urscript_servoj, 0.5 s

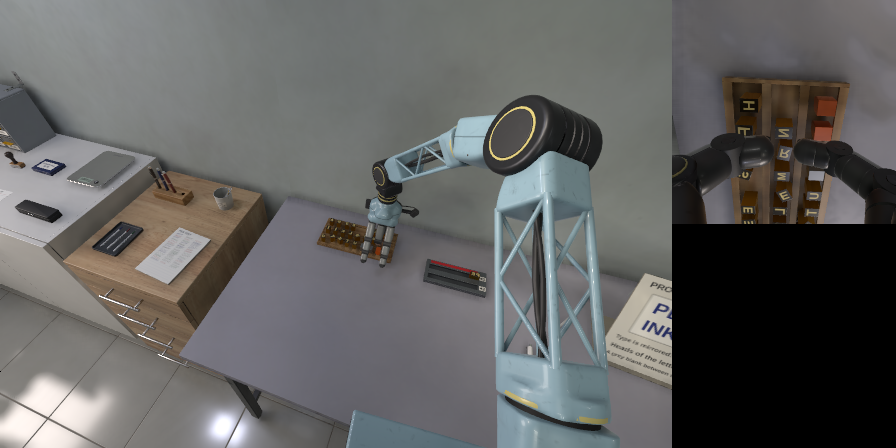R joints -3 56 27 86 -33 45 -133, 776 259 804, 1 0 -100, -100 7 -1, 16, tips 0 -21 158, 30 123 159, 0 18 160, -30 125 157. Torso joints 493. Camera 17 224 1645, 67 17 -72, 25 -97 0
servoj([-0.0447, 0.9829, 0.4734, 1.5022, -0.5727, 0.7894, -2.3241])
rq_move(228)
set_thumb([0.000, -0.021, 0.158])
set_index([0.030, 0.123, 0.159])
set_middle([0.000, 0.018, 0.160])
set_ring([-0.030, 0.125, 0.157])
set_torso([0.493])

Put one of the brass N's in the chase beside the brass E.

servoj([-0.0480, 1.0047, 0.4659, 1.4927, -0.5754, 0.7824, -2.3178])
set_thumb([0.000, -0.020, 0.158])
set_index([0.030, 0.126, 0.156])
set_ring([-0.030, 0.124, 0.157])
